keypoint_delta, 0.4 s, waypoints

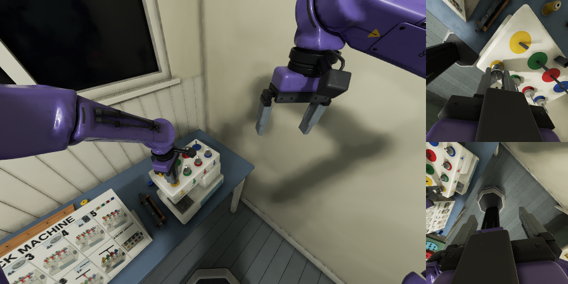R 160 198 261, 0 100 0, 100 0 3, 94. L -153 463 305, 1 100 0, 19 0 98, 26. Base. Camera 1465, 0 68 73, 100 0 0

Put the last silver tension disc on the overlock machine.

R500500500 L500522499495500477505500528 B500500500
